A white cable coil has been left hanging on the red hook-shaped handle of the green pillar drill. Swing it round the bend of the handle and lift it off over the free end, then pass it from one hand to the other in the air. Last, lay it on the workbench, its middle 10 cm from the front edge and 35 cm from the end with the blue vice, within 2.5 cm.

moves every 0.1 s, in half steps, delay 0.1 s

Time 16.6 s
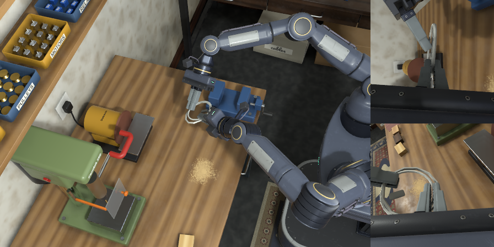C559 R479812449465558427422526557004e577774504 L489806438440553561545584471005e561753337

hold
L504502499500500500527
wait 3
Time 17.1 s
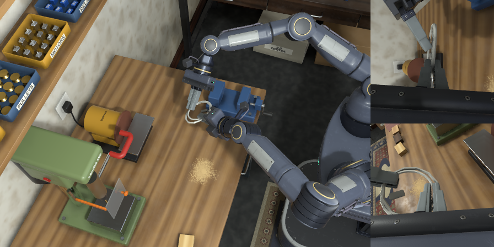C559 R479812449466558427422526557004e577774504 L489806438440553560545584471005e561753337

L502502498
hold
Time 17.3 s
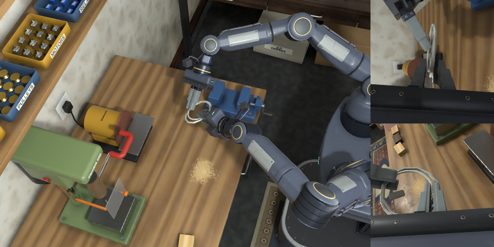C559 R479812450465558427422526558004e577774504 L489806438440553561545584471032e561753337

L505500495500500500503
L515492486
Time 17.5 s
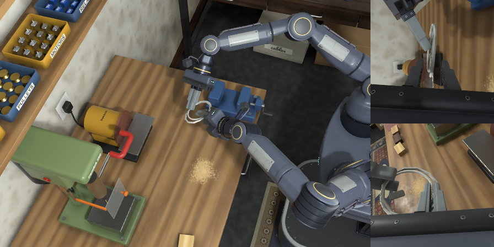C559 R479812450465558427422526558004e577774504 L489806438440553561545584471032e561753337

L526480468500500500505
L534468447
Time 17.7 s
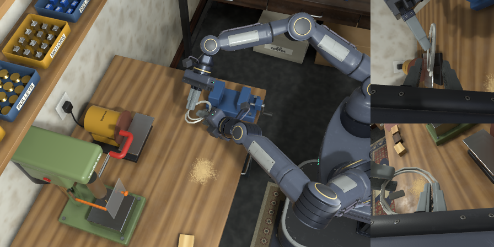C559 R479812450465558427422526557004e577774504 L490805436440553561546584471039e565751335

L535460431500500500504
L530460424e559510433
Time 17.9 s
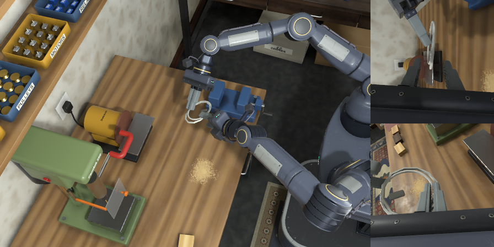C559 R479812450465558427422526557004e577774504 L493802432440553560546584471040e569749333

L523468431e544526435
L513476448
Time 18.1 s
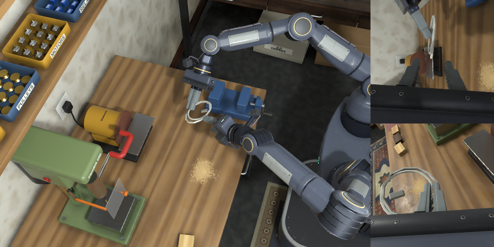C559 R479812450465558427422526557004e577774504 L497796422440553560546584471044e579751323

L509488471
hold
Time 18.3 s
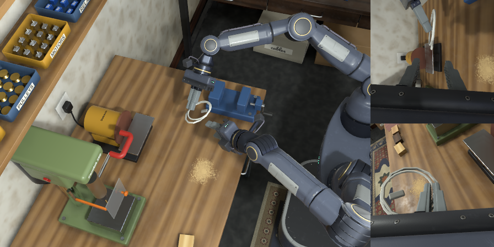C559 R479812449465558427422526558004e577774504 L498794418440553561546584471044e581753320

L503500496
hold
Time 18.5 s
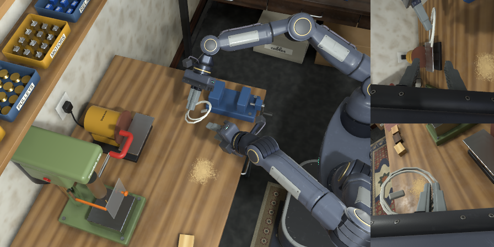C559 R479812449465558427422526558004e577774504 L498794417441553561546584471044e581753319

hold
L502502498
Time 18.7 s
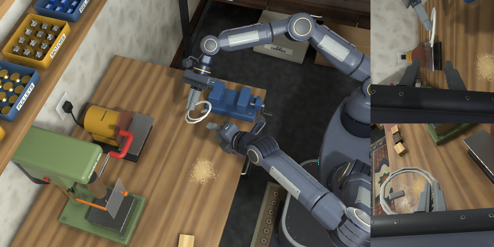C559 R479812449465558427422526557004e577774504 L498794417441553561546584471044e581753319

R502502498
R507512495501504504500
R512524488504508509500
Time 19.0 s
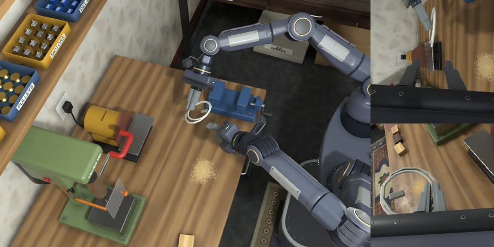C559 R479813449464558427423525558004e578773504 L498794417441553561546584471044e581753319

R520538481507514516500
R527554474511518520500
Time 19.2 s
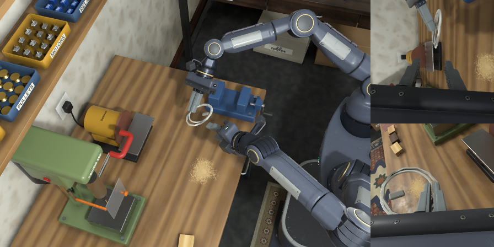C559 R480815448460558429424522561004e579772506 L498794417441553561546584471044e581753319

R534566471514522523500
R536568470516524523500
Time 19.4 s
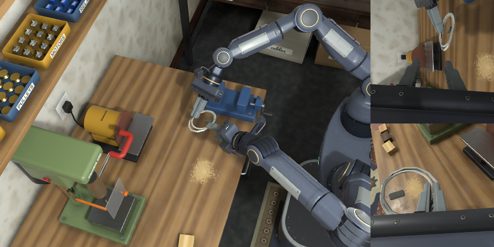C559 R484823444448557437428511569004e585767509 L499794417441553561546584471044e581753319

R537568472518524522500
R537568472521524520500
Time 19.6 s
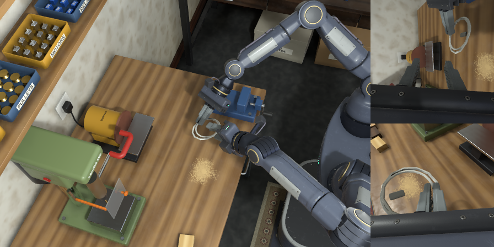C559 R488830442438556445434501575004e586764508 L498794417441553561546584471044e581753319

R536566472521524518500
R536568472522524516500
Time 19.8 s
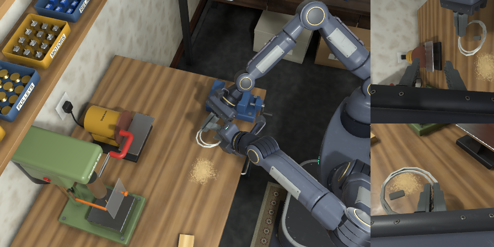C559 R492837439430556455441491580004e585760501 L498794417441553561546584471044e581753319

R535566474524524514500e481462377
R532560479522522512500e480474373
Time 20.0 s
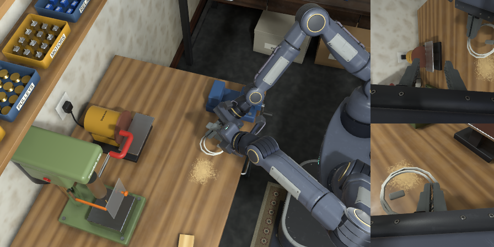C559 R496844436424555465448481584004e583757490 L498794417441553561546584471044e581753319

R525552484519518509500e484490398
R516544493513512506500e485506436
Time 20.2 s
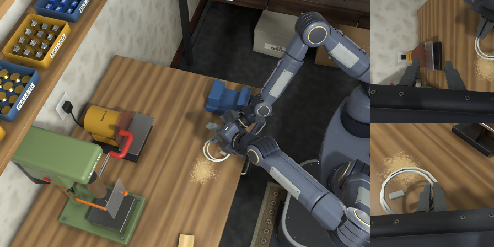C559 R498849434420554474455474585004e581756479 L498794417441553561546584471044e581753320

R507536495e486512467
R503528496e488512490
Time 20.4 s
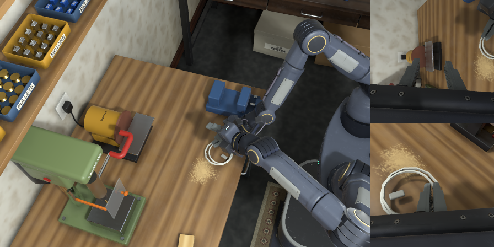C559 R499853434419554478457471585004e579757475 L498794417441553561546584471044e581753319

R502520498e492510501
R502514500
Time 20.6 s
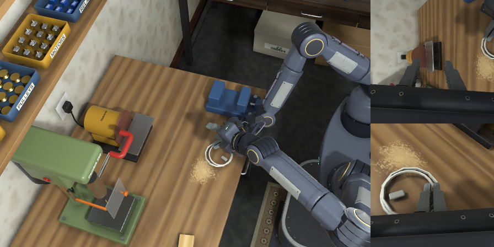C559 R499856434419554478457471586004e578759475 L498794417441553561546584471044e581753319

hold
hold
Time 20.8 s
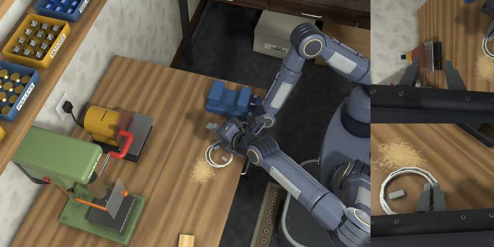C559 R499856434419554478457471586004e578759475 L498794417441553561546584471044e581753319

R502504498500500500510
hold
hold
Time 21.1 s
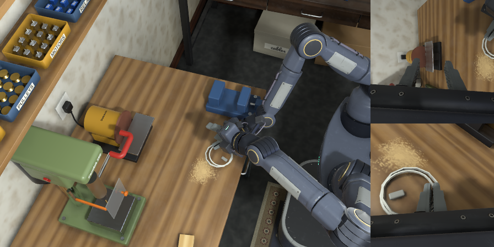C559 R499856434419554478457471586009e578759475 L498794417441553561546584471044e581753319

R500502500
hold
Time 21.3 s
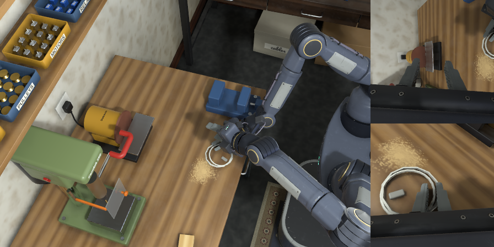C559 R499856434419554478457471586014e578760475 L498794417441553561546584471044e581753319

R506498499
R512490500500500500505
R522474502
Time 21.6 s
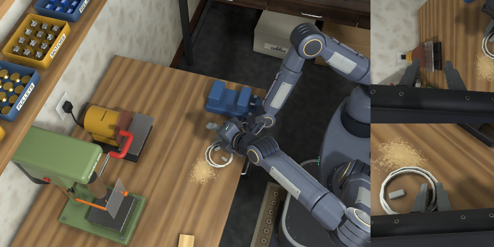C559 R500856434419554478457471586018e579758475 L498794417441553561546584471044e581753319

R530460505500500500515
R537442507
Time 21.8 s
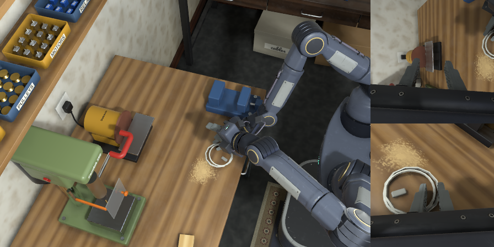C559 R502854434419554478457471586019e580757476 L498794417441553561546584471044e581753319

R542430505500500500517
R542426505
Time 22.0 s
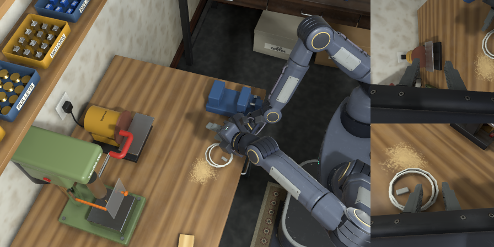C559 R506846435419554478457471586040e588748477 L498794417441553561546584471044e581753319

R540430505500500500507
R530446505
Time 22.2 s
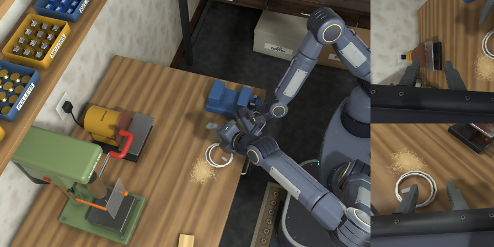C559 R510840436419554478457471586049e591745478 L498794417441553561546584471044e581753319

R520466504
R510484502
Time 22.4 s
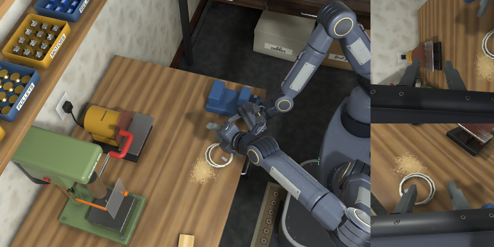C559 R513833436419554478457471586055e599739479 L499794417441553561546584471044e581753319

R504496499
hold
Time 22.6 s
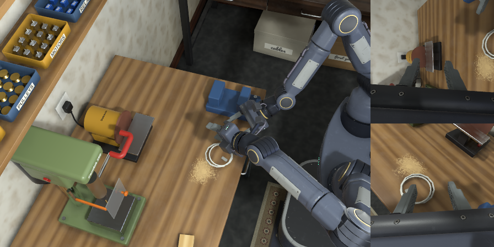C559 R514831437419554478457471586055e600739479 L498794417441553561546584471044e581753319

hold
hold
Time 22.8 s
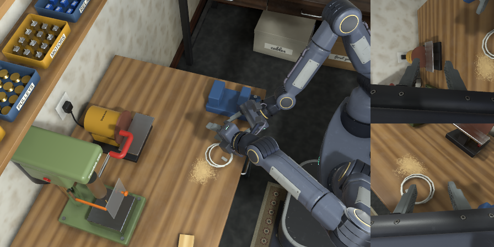C559 R514831436419554478457471586055e600739479 L498794417441553561546584471044e581753319

hold
R502502500
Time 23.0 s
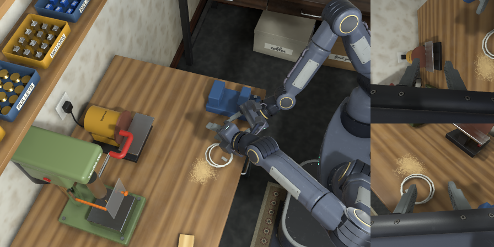C559 R514831436419554478457471586055e600739479 L498794417441553561546584471044e581753319

hold
hold
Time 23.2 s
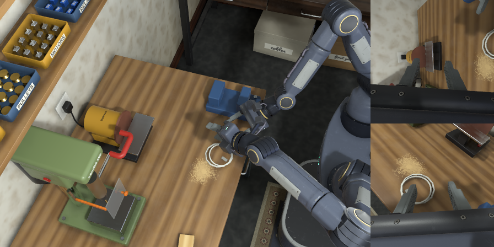C559 R514831437419554478457471586055e600739479 L498794417441553561546584471044e581753319

R502502500
hold
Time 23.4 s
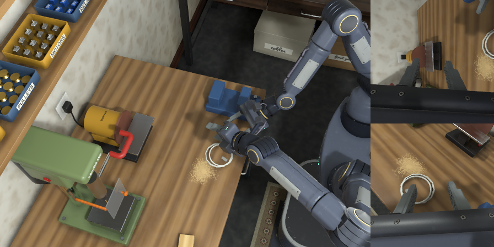C559 R514831437419554478457471586055e600739479 L498794417441553561546584471044e581753319

hold
hold
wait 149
done
